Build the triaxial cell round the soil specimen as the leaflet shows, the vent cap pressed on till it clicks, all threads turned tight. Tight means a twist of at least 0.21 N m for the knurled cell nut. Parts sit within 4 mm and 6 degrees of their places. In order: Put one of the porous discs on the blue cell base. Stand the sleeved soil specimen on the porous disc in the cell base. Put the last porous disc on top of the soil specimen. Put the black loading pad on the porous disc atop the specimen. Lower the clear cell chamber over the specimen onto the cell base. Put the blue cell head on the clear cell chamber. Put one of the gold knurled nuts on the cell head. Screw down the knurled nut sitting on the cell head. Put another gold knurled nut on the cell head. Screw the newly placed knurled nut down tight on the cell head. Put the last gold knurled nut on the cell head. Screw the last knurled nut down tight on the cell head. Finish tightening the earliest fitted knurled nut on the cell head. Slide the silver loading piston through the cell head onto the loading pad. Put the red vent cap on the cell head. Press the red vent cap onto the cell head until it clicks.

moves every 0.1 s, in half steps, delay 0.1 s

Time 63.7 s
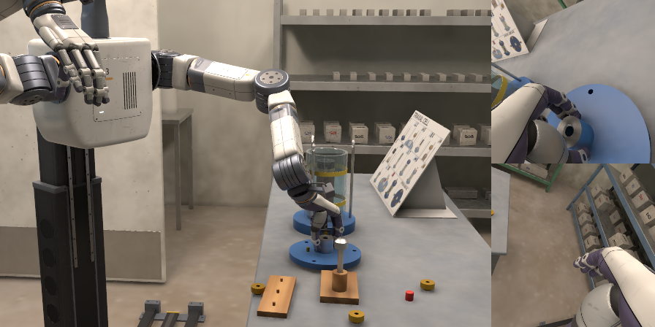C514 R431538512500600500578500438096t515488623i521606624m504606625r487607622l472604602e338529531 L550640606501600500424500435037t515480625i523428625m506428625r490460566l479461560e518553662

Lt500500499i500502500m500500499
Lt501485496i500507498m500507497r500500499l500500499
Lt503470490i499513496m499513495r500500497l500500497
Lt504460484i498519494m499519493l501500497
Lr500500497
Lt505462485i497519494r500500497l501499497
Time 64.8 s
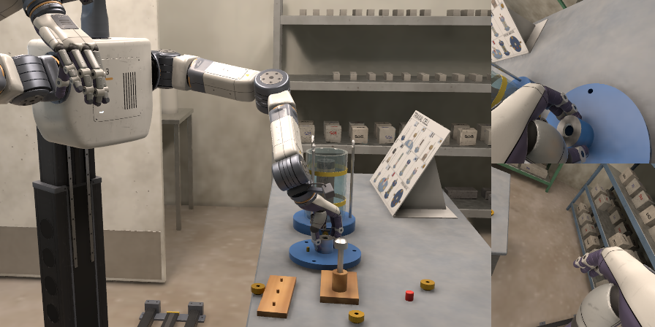C514 R431538512500600500578500438096t515488623i521606624m504606625r487607622l472604602e338529531 L550641606501600500424500436030t514476624i523431625m505431625r490460559l479460554e518554662

hold
hold
Lr500499499l500499499
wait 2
L500490500r499498499l500499499
L500480500
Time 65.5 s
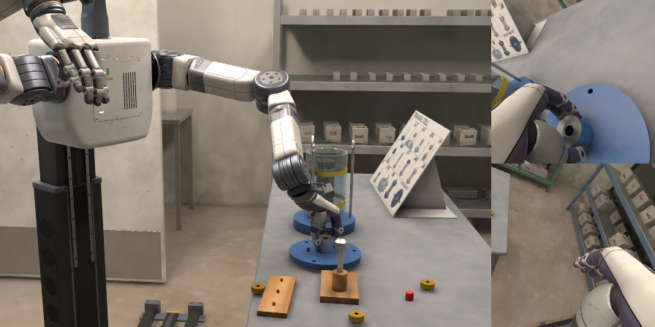C514 R431538512500600500578500438096t515488623i521606624m504606625r487607622l472604602e338529531 L550641606501600500424500436030t514476624i523431625m505431625r490458556l478459551e518554662

L502470501
L501462498
L500458500
L497452500
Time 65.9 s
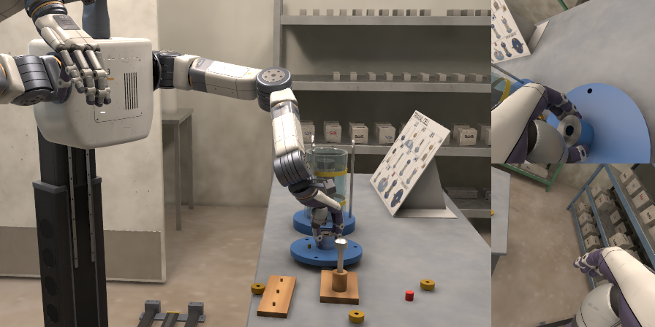C514 R431538512500600500578500438096t515488623i521606624m504606625r487607622l472604602e338529531 L550637606500600500424500435030t515475624i523430625m505431625r489457556l478458551e519552663

L497462500
hold
Li498521493
hold
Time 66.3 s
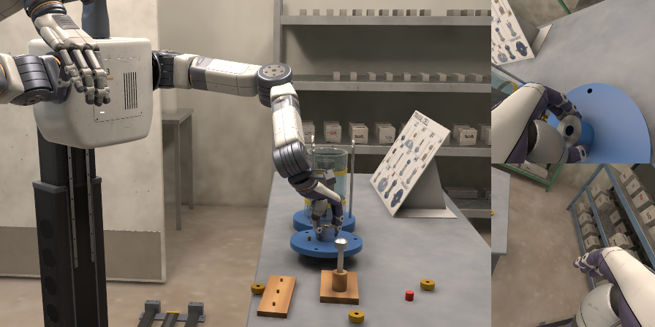C514 R431538512500600500578500438096t515488623i521606624m504606625r487607622l472604602e338529531 L550633606500600500424500435030t515475624i523430625m505431625r489457556l478458551e519549664

hold
hold
hold
L496488502
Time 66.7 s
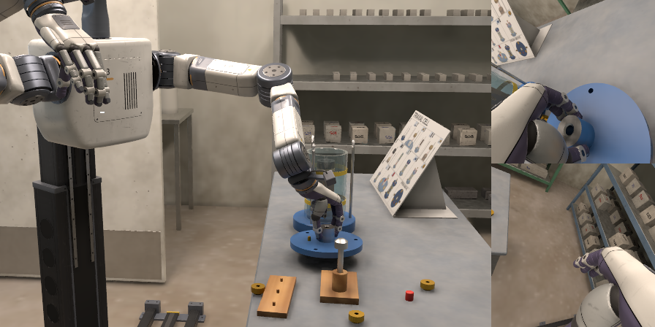C514 R431538512500600500578500438096t515488623i521606624m504606625r487607622l472604602e338529531 L550633606500600500424500435030t515475624i524431625m505431625r489457556l478458551e519549664

hold
hold
hold
L497464500
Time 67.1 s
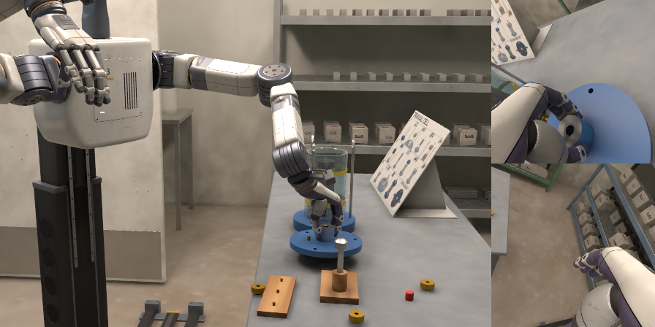C514 R431538512500600500578500438096t515488623i521606624m504606625r487607622l472604602e338529531 L550633606500600500424500435030t515476624i525431625m505431625r489457556l478458551e519549664

L497440500500502500500
L497414500500520500500e514442527
L496408502500542500500e517434542
L497398500500562500500e519428559
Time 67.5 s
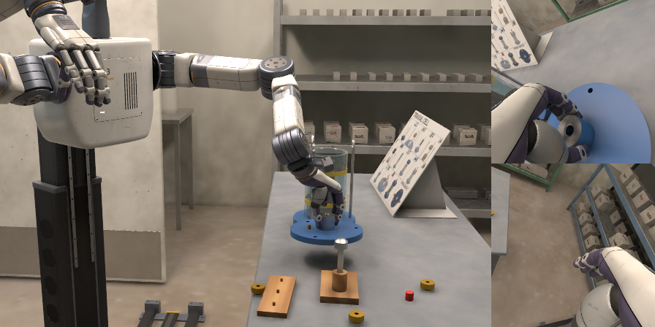C514 R431538512500600500578500438096t515488623i521606624m504606625r487607622l472604602e338529531 L550626606500600500421500438029t516476624i525431625m505432625r489457556l478458551e521545666

L499394502500572500500e516426572
L499390502500578500500e513428582
L499388502498580499500e508432586
L497388500498580499500e504444588
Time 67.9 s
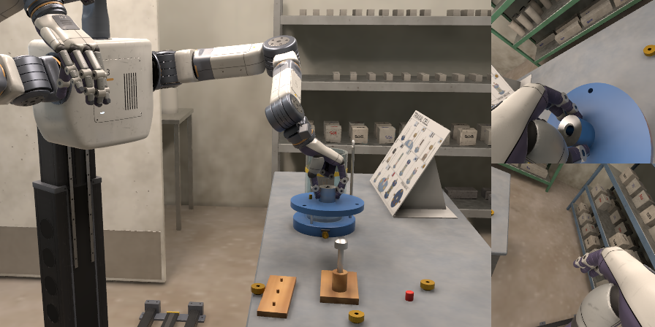C514 R431538512500600500578500438096t515488623i521606624m504606625r487607622l472604602e338529531 L550606606500600501401500484029t516476624i525431625m505432625r489457556l478458551e524531679

L497388500498580499500e498448586
L497390500500578500500t502463485e495460583
L497388500500580500500e491464578
L499390502500580500500e491476572
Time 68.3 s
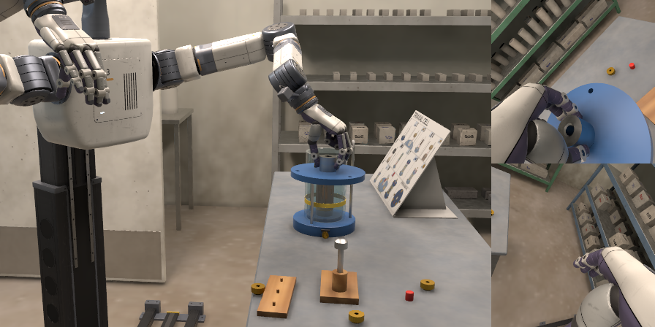C514 R431538512500600500578500438096t515488623i521606624m504606625r487607622l472604602e338529531 L550587606500600500406500535029t515476624i525431625m505432625r489457556l478458551e524522695

L499392504498580499500e491484565
L498400509498578499500e493494553
L498408512498580499500e493496543
L497416516498580499500e496506533
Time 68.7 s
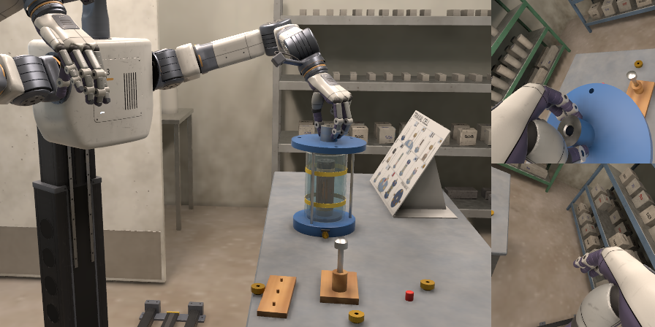C514 R431538512500600500578500438096t515488623i521606624m504606625r487607622l472604602e338529531 L550569607501600500436500577029t515476624i525431625m505431625r489457556l478458551e523519708

L499424520500580500500e499512520
L500430526500580500500e502516510
L500438528500580500500e503514500
L501444537498582499500e505512491
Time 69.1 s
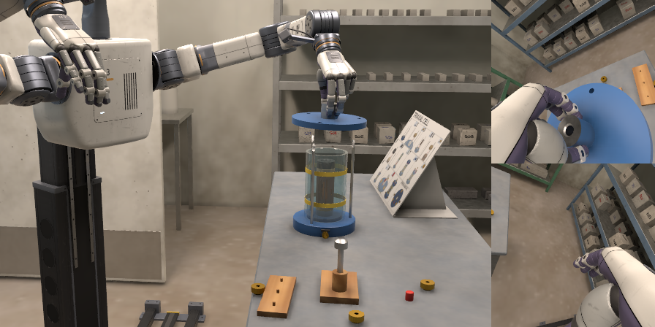C514 R431538512500600500578500438096t515488623i521606624m504606625r487607622l472604602e338529531 L550558610500600500475500597029t514475624i525431625m505431625r489457556l478458551e522521712

L501450544498582499500e505510484
L501458552500580500500t505463485i496522493e505508478
L502468561500580500500e503508480
L502482571500580500500e503508480
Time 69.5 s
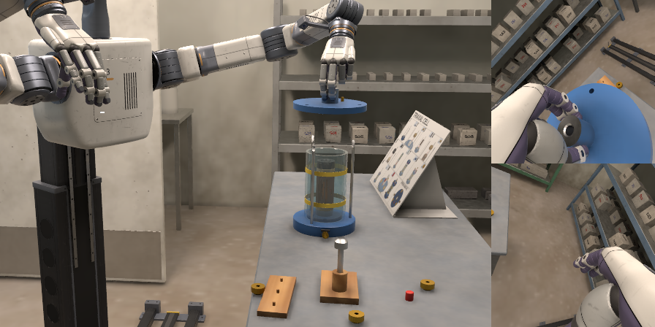C514 R431538512500600500578500438096t515488623i521606624m504606625r487607622l472604602e338529531 L551549619500600499533501594029t514476624i524431625m505431625r489457556l478458551e523523710

L503492577500582500500e501506483
L504506585500582500500e503508484
L505514586501580498500e503510487
L505520586503576500500e502508488
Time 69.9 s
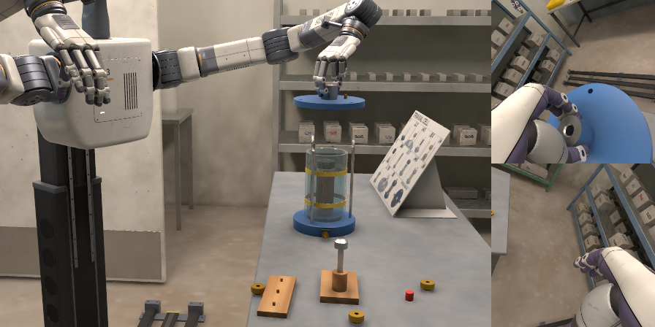C514 R431538512500600500578500438096t515488623i521606624m504606625r487607622l472604602e338529531 L552549631500600497571502570030t515476624i523431626m505432625r489457556l478458551e524525707

L506520579503574500500e499496489
L503518567503566500500e492466494
L500512551503558500500e483434492
L498510544503550500500e480418487
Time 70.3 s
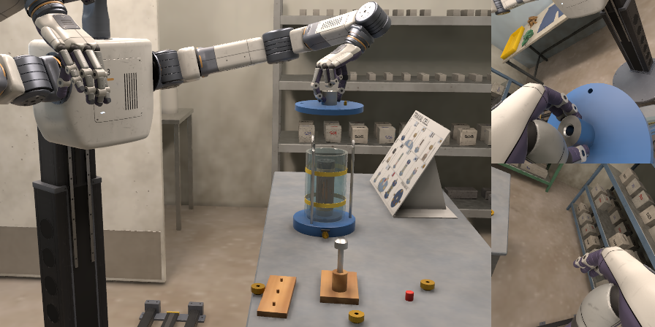C514 R431538512500600500578500438096t515488623i521606624m504606625r487607622l472604602e338529531 L554555647499600497597502526029t515476624i523431626m505432625r489457556l478458551e524525706

L497508542503548500500e475416477
L502508542501552498500e472418467
L503508544500558500500e472428462
L505520555500558500500t503463485i497522492m501517493e484460485
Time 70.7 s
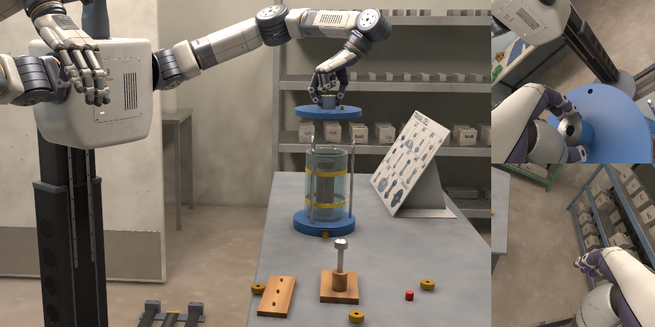C514 R431538512500600500578500438096t515488623i521606624m504606625r487607622l472604602e338529531 L555559655499600498600501493029t516476624i523431626m505432625r489457556l478458551e520510703

L503542567500554500500e498498522
L502558558500546500500e510528536
L501558534500538500500e514536524
L498538509500524500500
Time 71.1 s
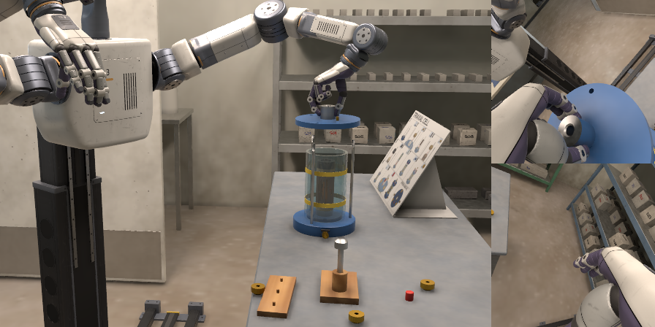C514 R431538512500600500578500438096t515488623i521606624m504606625r487607622l472604602e338529531 L556567665498600499593502463030t515476624i523431625m507432625r489457556l478458551e519508704

L497514497501512498500
hold
L494486498
hold
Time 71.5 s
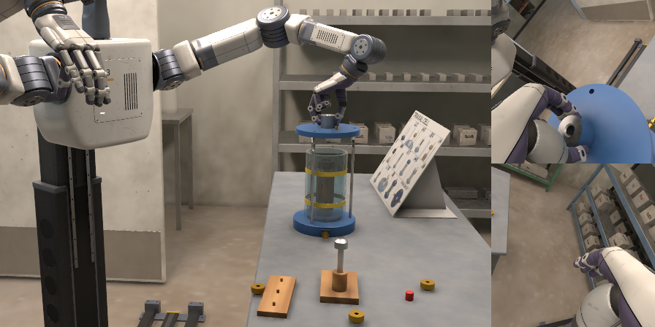C514 R431538512500600500578500438096t515488623i521606624m504606625r487607622l472604602e339529531 L556573666498600499588501453030t515476624i523431625m507432625r489457556l478458551e520511705

L497488500500494500500
L497486500500474500500e507518516
L497482500500452500500e509532533
L496478502500432500500e508540547
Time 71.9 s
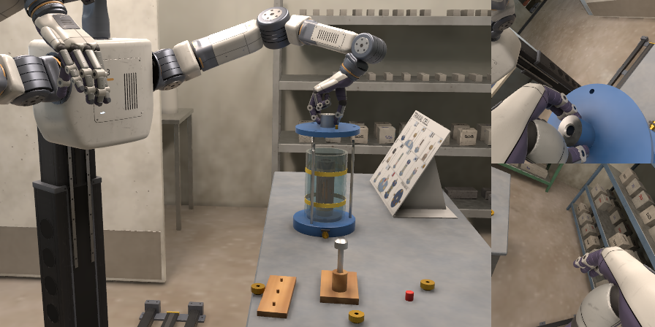C514 R431538512500600500578500438096t515488623i521606624m504606625r487607622l472604602e338529531 L556573666498600499592502461030t515476624i523431625m507431625r489457556l478458551e521512706

L497478503500422500500
L496478502500418500500e494524559
L496478502500416500500e490522567
L496480499500416500500e482520573
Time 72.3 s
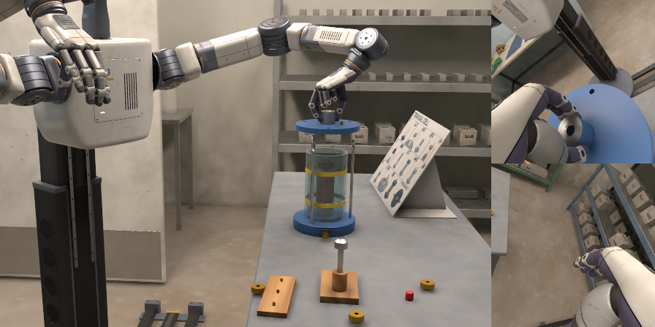C514 R431538512500600500578500438096t515488623i521606624m504606625r487607622l472604602e338529531 L556570666498600499599502510030t515476624i523431625m507431625r489457556l478458551e521519715

L496484499500416500500e479526578
L494486501498416499500e475522580
L496488502498414499500e469522583
L496488502498414499500e463516581
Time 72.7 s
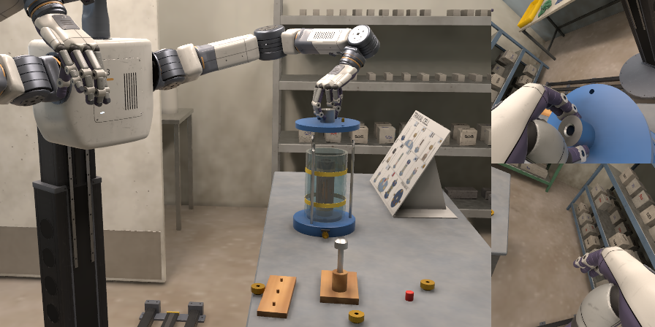C514 R431538512500600500578500438096t515488623i521606624m504606625r487607622l472604602e338529531 L556570666500600498579501561030t515476624i523431625m507431625r489457556l478458551e518523729

L496488499497416500500e464520574
L494488498497416500500e458520571
L496490499500414500500
L496490499500416500500
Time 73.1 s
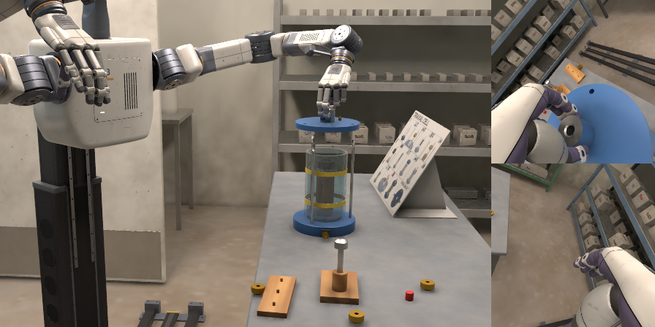C514 R431538512500600500578500438096t515488623i521606624m504606625r487607622l472604602e338529531 L556569667501600498542502591030t515476624i523431625m507432625r489457556l478458551e511527744

L496488499500416500500
L496488499498416499500
L496488499498414499500
L496488499498414499500
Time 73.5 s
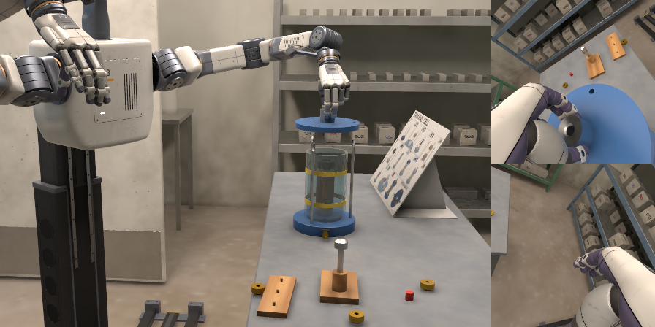C514 R431538512500600500578500438096t515488623i521606624m504606625r487607622l472604602e339529531 L556569667502600499489501599030t515476624i523431625m507432625r489457556l478458551e504533754

L496488499500416500500
L496488499500414500500
L498490499500414500500
L498490499498414499500
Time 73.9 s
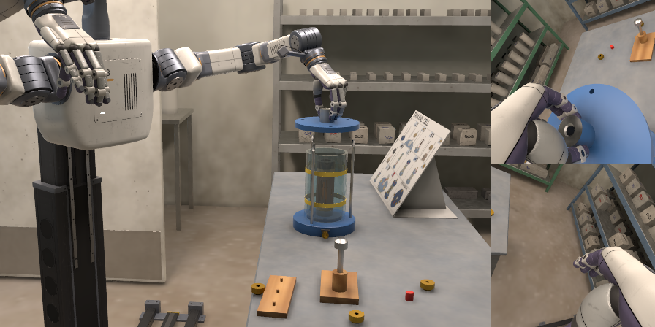C514 R431538512500600500578500438096t515488623i521606624m504606625r487607622l472604602e339529531 L556569667502600500438502579030t515476624i523431625m507431625r489457556l478458551e501537757

L498492499498416499500
L496492499500416500500
L497494500500414500500e533452452
L497496497500414500500
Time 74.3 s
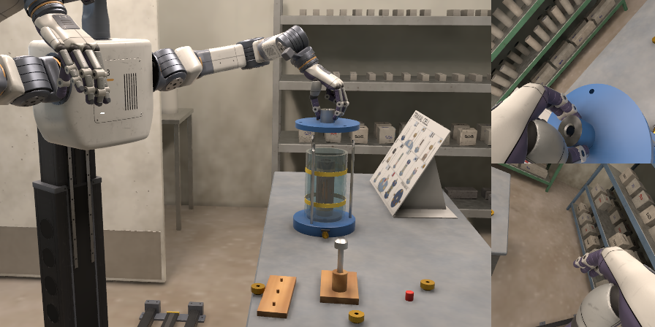C514 R431538512500600500578500438096t515488623i521606624m504606625r487607622l472604602e339529531 L556570667502600500406502535030t515476624i523431625m507431625r489457556l478458551e504533754

L498500499501414498500t502463485i498521492
L497502500501416498500e536448429
L497504500501420498500
L497500500500432500500
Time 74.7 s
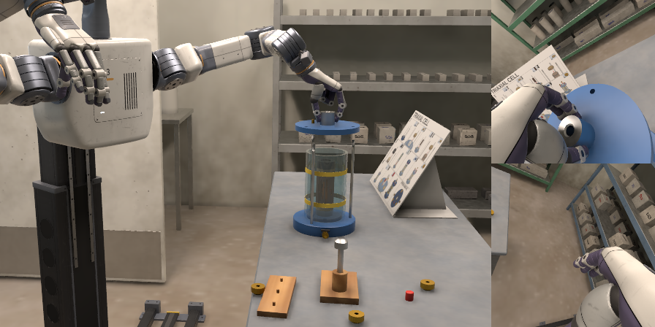C514 R431538512500600500578500438096t515488623i521606624m504606625r487607622l472604602e338529531 L556571667502600502402502480030t514476624i523431625m507431625r489457556l478458551e511524742

L497498500500448500500
L497494500500472500500
hold
hold
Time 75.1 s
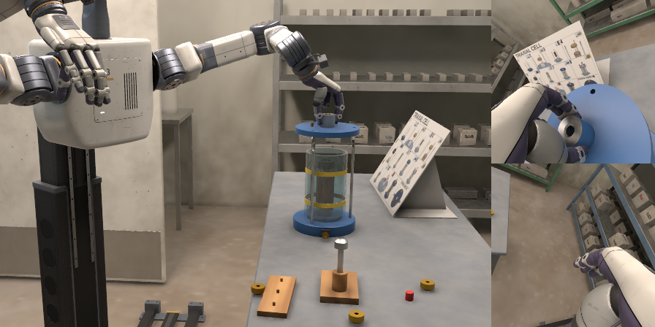C514 R431538512500600500578500438096t515488623i521606624m504606625r487607622l472604602e338529531 L556573666501600503415503447030t514476624i523431625m507431625r489457556l478458551e515520733

L496498502502496501500
L496506502502492501500t505463485e503496490
L496510499e503496490
L497508497500496500500e502498494
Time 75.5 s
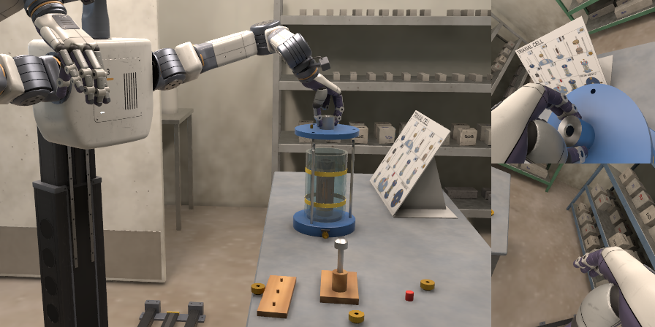C514 R431538512500600500578500438096t515488623i521606624m504606625r487607622l472604602e338529531 L556575667501600503417502444030t513476624i523431625m507431625r489457556l478458551e515520732

L497506500e501502498
L496504502e500500500
L496500502
hold
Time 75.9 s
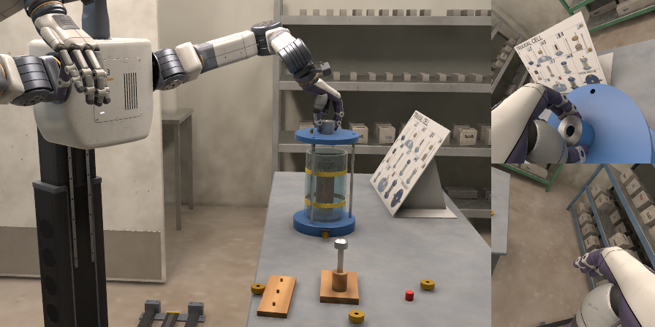C514 R431538512500600500578500438096t515488623i521606624m504606625r487607622l472604602e338529531 L556578667500600503418502443030t514476624i523431625m507431625r489457556l478458551e516520732

hold
hold
hold
hold
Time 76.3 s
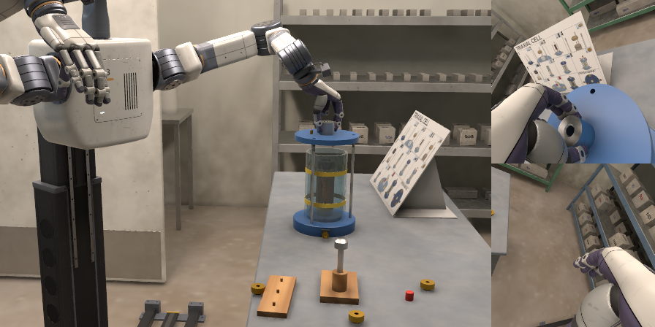C514 R431538512500600500578500438096t515488623i521606624m504606625r487607622l472604602e338529531 L556578667500600503418502443030t514476624i523431625m507431625r489457556l478458551e516520732

L498504499t506463485
L498516499
L497526500
L497526500
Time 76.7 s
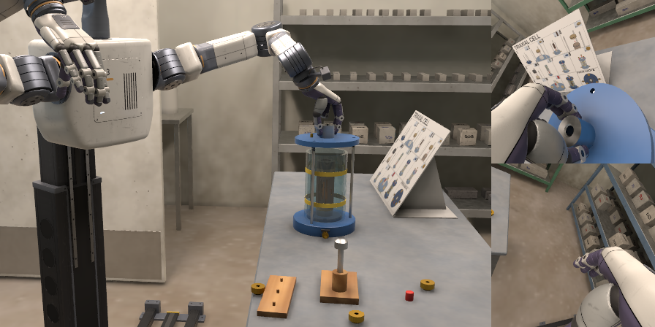C514 R431538512500600500578500438096t515488623i521606624m504606625r487607622l472604602e338529531 L556580667500600503418502443030t514476624i523431625m507431625r489457556l478458551e516521731

L497522500
L497520500t504471490i498516495m499513494
L497510500t501490498i499506499m500505499
L497502500t500501500i500499500m500499500
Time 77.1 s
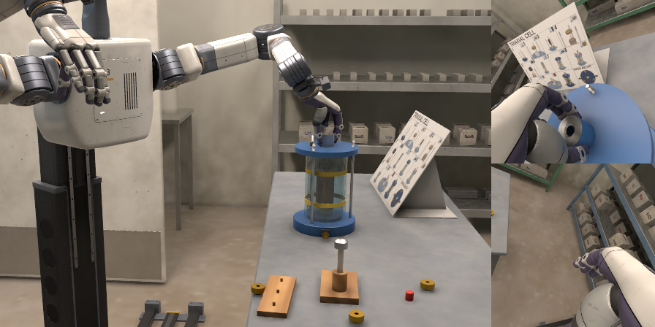C514 R431538512500600500578500438096t515488623i521606624m504606625r487607622l472604602e338529531 L556587667500600503417502444030t515476624i523431625m507431625r489457556l478458551e517523731

Lt500503500i500497500m500497500
L497500500t500505500i500495500m500495500
Lt501514499i500485499m500486499r500502504l501502504
Lt501511500i500487500m500488500r500501503l500501503
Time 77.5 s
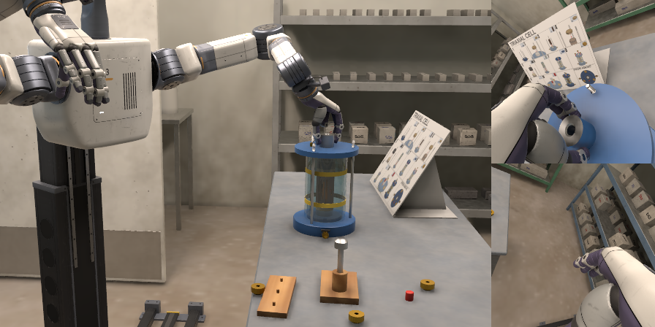C514 R431538512500600500578500438096t515488623i521606624m504606625r487607622l472604602e338529531 L555587667501600503418502443039t514480624i523426625m507427626r489457556l478458551e517523731

Lt500506500i500494500m500493500r500502507l501502506
Li500501500r500501504
Lm500501500r500500504l500500503
Lt500499500r500500502l500500502
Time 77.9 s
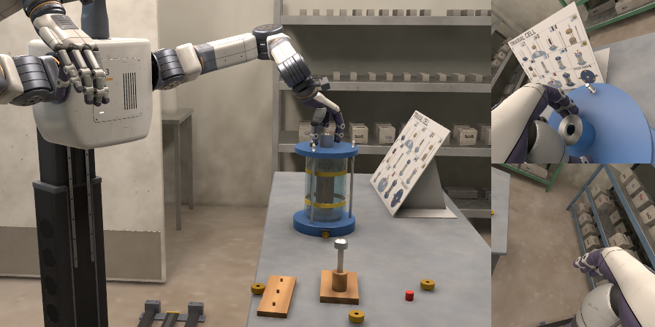C514 R431538512500600500578500438096t515488623i521606624m504606625r487607622l472604602e338529531 L555587667501600503418502443057t515489624i523417625m507417626r490459562l478461556e517523731

Lr500500502
Ll501501502
Lr500500502l501500501
L503502500r500501501l501500501
Lr500501501
hold
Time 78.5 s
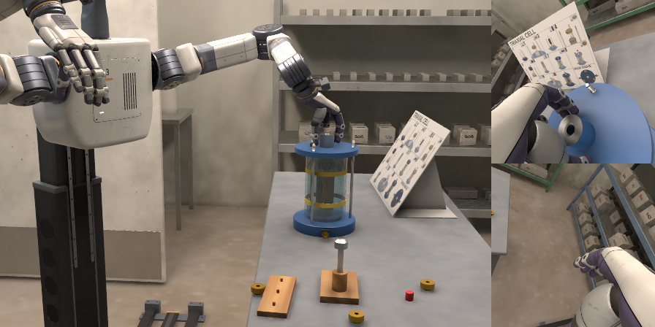C514 R431538512500600500578500438096t515488623i521606624m504606625r487607622l472604602e338529531 L555587667501600503418502443056t515489624i523418625m507418625r490459565l479461559e517523731

hold
L500468500
L497438495500502500500t500495500i500505500m499505500e492476504
L487430469498516499500e494468495
L472448439500534500500t500495500i500505500m500505500
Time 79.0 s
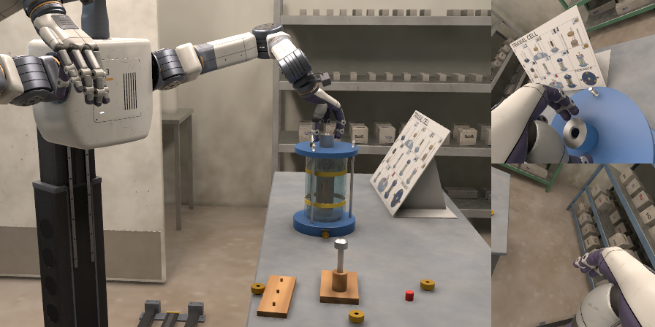C514 R431538512500600500578500438096t515488623i521606624m504606625r487607622l472604602e338529531 L556582667500600503418502443054t515488624i523419625m507419626r490460566l479461559e517522731

L464480420500554500500t500497500i500502500m500502499
L464504414499566502500t501487498i500506499m500506498r500500498l500500498
L462526410499574502500t500497500i500502500m500503500r501500500l501500500e508500481
L460534403499576502500t501490498i500506499m500506499r500500498l500500498e510498472
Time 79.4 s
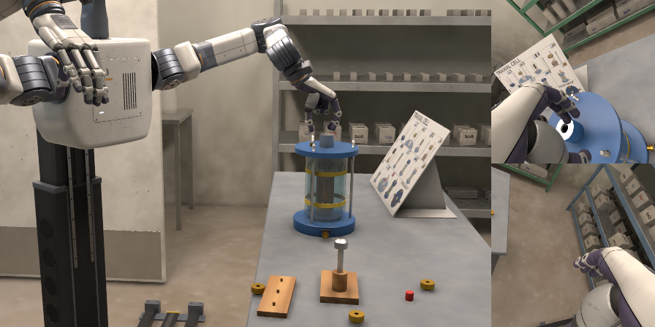C514 R430538512500600500578500438096t515488623i521606624m504606625r487607622l472604602e338529531 L550576654501600503405502470041t515481624i523424625m506424625r490460565l479461559e517518728

L456540398499574502500t499506501i500498501m500498501r500500501l500500501
L454544394499568502500
L454544394499564502500m500496501
L454548394499562502500t500503500r500500501e519508435
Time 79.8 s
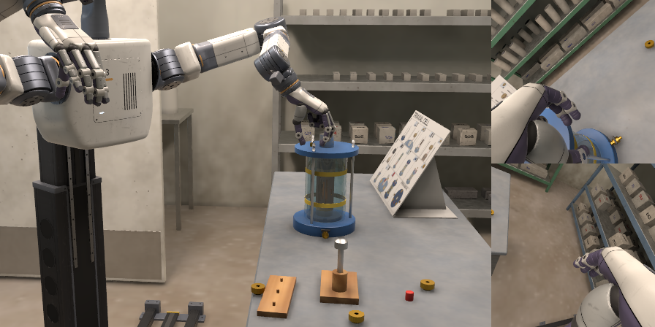C514 R430538512500600500578500438096t515488623i521606624m504606625r487607622l472604602e339529531 L542583635501600502401501517039t515479624i523426625m506426625r490460565l479461559e520518721

L456548395499560502500e517506431
L456546395499560502500e515510427
L454548394499560502500e513516426
L454546394497560500500e510520423
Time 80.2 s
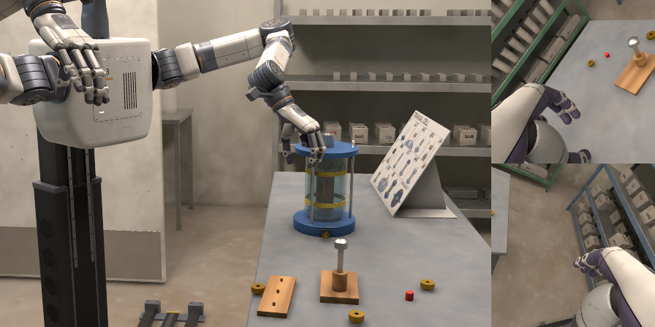C514 R431538512500600500578500438096t515488623i521606624m504606625r487607622l472604602e338529531 L533592615501600502416500554043t515482624i523425626m506424625r490460566l478461559e523520707

L456548392497560500500e507522421
L456548392499562502500e504524418
L457548394499562502500e499524412
L456548395499564502500
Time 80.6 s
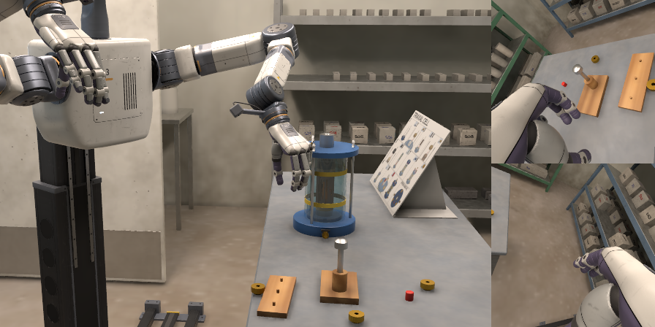C514 R431538512500600500578500438096t515488623i521606624m504606625r487607622l472604602e338529531 L526599598501600501439500579043t515482624i523425626m506424625r490460566l479461559e524523692

L456550395499568502500
L458550399499570502500
L465548410497570500500
L469546421497568500500e489596440
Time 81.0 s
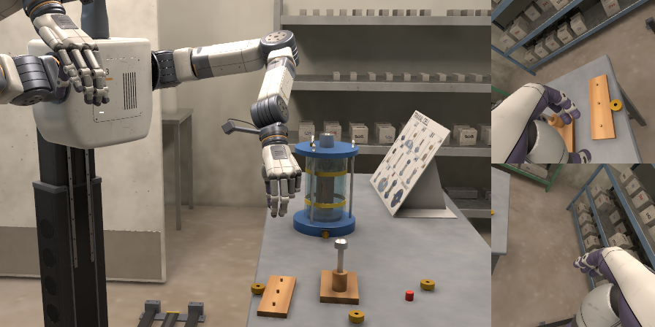C514 R431538512500600500578500438096t515488623i521606624m504606625r487607622l472604602e338529531 L516610576501600501483499599043t515482624i523425626m506424625r490460566l479461559e523529675

L472552426499558502500
L471566425499546502500
L473574437499532502500
L482574462498522499500
